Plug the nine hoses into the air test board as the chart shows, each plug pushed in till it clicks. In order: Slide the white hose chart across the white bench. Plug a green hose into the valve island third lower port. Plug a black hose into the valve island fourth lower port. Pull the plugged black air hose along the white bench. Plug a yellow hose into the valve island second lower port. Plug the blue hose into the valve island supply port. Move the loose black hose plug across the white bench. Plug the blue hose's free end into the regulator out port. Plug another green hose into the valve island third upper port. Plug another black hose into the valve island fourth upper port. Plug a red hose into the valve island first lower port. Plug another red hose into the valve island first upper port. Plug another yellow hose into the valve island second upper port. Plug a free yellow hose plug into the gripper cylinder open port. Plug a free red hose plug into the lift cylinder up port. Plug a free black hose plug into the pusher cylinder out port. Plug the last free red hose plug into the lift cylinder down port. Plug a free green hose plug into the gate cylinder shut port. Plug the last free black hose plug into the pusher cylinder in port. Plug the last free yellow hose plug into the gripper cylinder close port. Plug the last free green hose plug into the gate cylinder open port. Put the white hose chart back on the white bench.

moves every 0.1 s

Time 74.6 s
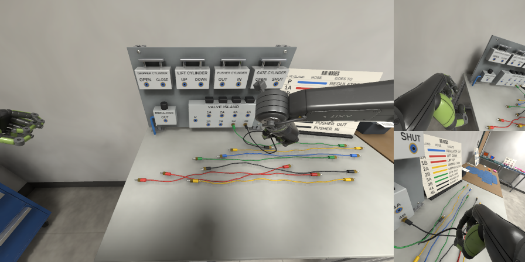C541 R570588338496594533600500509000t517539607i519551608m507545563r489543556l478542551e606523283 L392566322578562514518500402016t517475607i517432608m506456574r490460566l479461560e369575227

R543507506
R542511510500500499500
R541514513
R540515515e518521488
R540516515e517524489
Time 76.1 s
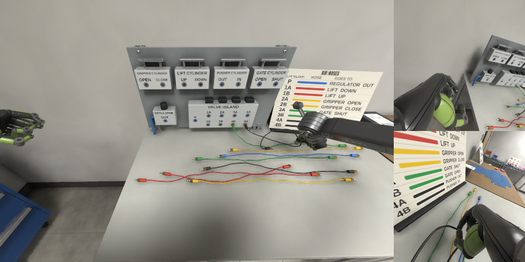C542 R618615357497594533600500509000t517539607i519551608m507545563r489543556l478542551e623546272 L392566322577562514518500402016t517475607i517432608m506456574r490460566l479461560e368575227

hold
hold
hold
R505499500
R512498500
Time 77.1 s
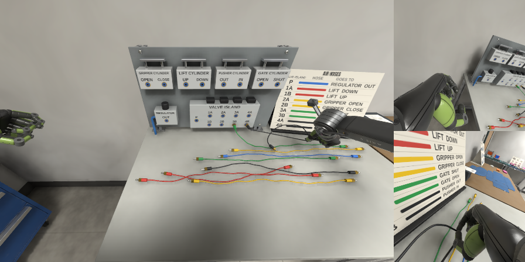C542 R633612360495594534599501511000t518534608i520546608m507545563r489543556l478542551e627548268 L392567322578561514518500402016t517475607i517432608m506456574r490460566l479461560e370575226

R551503492t504528481i505481481e507510489
R557505487e507507488
R551504489t502531478i504486487e506504489
R535499494i504483484e504503492
R529498494
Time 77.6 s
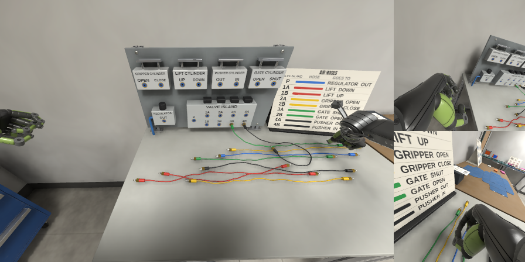C541 R655614356496594533600501509000t520538608i520547607m507545563r489543556l478542551e627551263 L392566322577562514518500402016t517475607i517432608m506456574r490460566l479461560e367575227

R529499494t499511494i501498497
R530499494t499510495m500500503r500499502l501499502
R529500494t499508495i500499498m500500502l501499501
R524500495t500514490i500492494m500501498r500501498l500501499
R513500497t500513491i500492495m500500497r500501498l500501498
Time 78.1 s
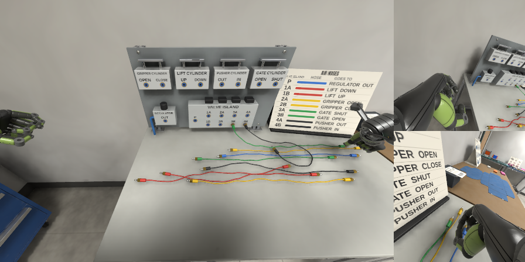C541 R670614353496594533600501509000t518540607i520550606m507545563r490543556l478542551e628553262 L392566322577562514518500402016t517475607i517432608m506456574r490460566l479461560e368575227

R504499498t501509494i501495497m500500497r500501498
Rt500503497i501500500m500501497r500501498l500501498
Rt499501498i499501501m500501500r500501500l501500500
Rt499501498i497502501m500499503r500499502l501499502
Rm500498505r500498504l501498504
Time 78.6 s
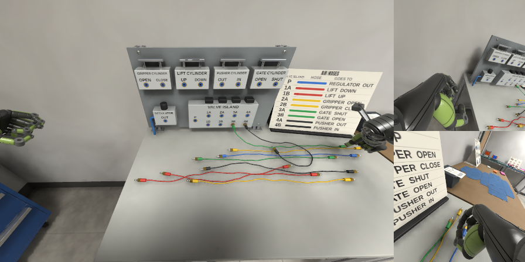C541 R670614353497594533600500509000t517539606i520551607m507545563r490543556l478542551e629553262 L392566322577562514518500402016t517475607i517432608m506456574r490460566l479461560e368575227

R499500500m500499505r500498504
Rl500499502
Rm500500502r500500502l500499502
Rt500502499i500499500m500500502r500500501
hold
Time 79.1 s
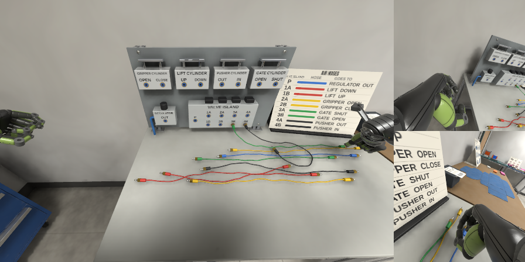C541 R670615353497594533600500509000t517539606i520551607m507544568r490542560l478540555e629553262 L392566322577562514518500402016t517475607i517432608m506456574r490460566l479461560e368575227

Rm500500501l501500500
hold
R496498500500499500500t500501499i500501500r500500501l501500501
R488495499500497500500t500495501i499508501m500499503r500500502l500500502
R477491499501493500500t500488500i498515501m500499505r500501503l500499504
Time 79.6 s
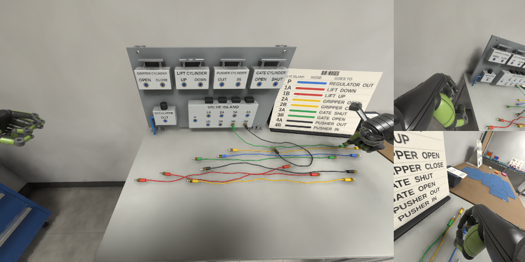C542 R666613353496594533599500513000t517537606i519556607m507543570r490541561l479540556e629553261 L392566322577562514518500402016t517475607i517432608m506456574r490460566l479461560e368575227

R464487499502489500500t500486502i498516501m500500506r500501503l500499504
R453483499502486501500t500490500r500500502
R445481499502484501500i499504500
R442480500502483501500t500499499r500499501
R442479500502482502500
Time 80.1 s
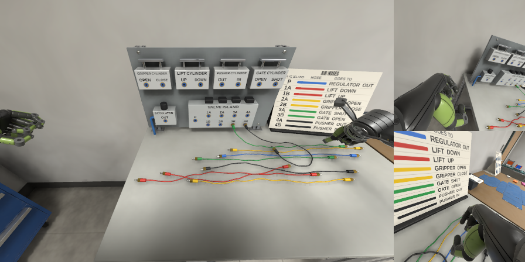C541 R638604353485593534592500540016t517525606i517569608m507544575r490541564l479539559e632553251 L392566322577562514518500402016t517475607i517432608m506456574r490460566l479461560e368575227

R442480500502482502500t500501500i500499500r500499501
R442481500502482502500r500499501e500496497
R441484500502482502500e499494502
R441489500502483502500e498494506
R441497500501483502500
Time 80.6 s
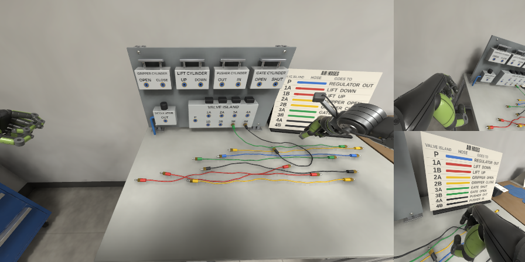C541 R605596353472591531574500567015t517526607i517568608m507544575r490540566l479539559e632551251 L392566323577562514518500402016t517475607i517432608m506456574r490460566l479461560e368575227

R441505501501482502500
R441510501502482503500
R441512501502482503500
R440513500501483503500e491495523
R440513500501483503500e488494527
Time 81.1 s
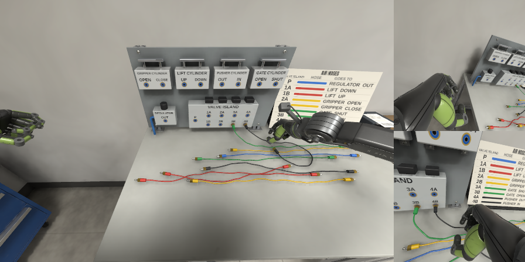C541 R572602353459589522548500588015t517526607i517568608m507544575r490540566l479539559e629549261 L392566322577562514518500402016t517475607i517432608m506456574r490460566l479461560e368575227

R442512501501482502500e487498528
R446515501501482503500e486499527
R457519500501483503500
R470522500501483503500
R483524500501485503500
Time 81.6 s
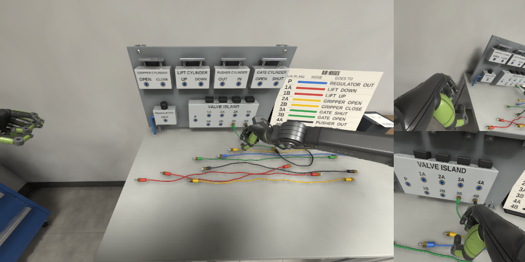C542 R548612353450586508516501599015t517526607i517568608m507544575r490540566l479539559e622549274 L392566322578562514518500402016t517475607i517432608m506456574r490460566l479461560e369575227

R495525500501487502500
R501519500500490501500
hold
hold
R501499499
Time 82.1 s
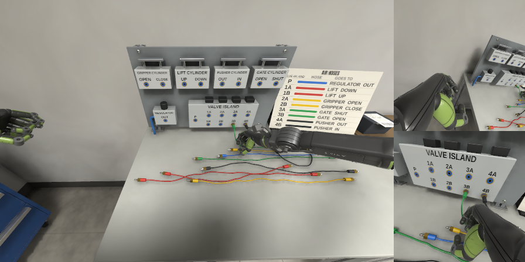C542 R547618353448586502505501600015t517526607i517568608m507544575r490540566l479539559e621551277 L392566322578562514518500402016t517475607i517432608m506456574r490460566l479461560e369575227

hold
hold
Ri500500499
hold
R500500500
R499502501501500501500
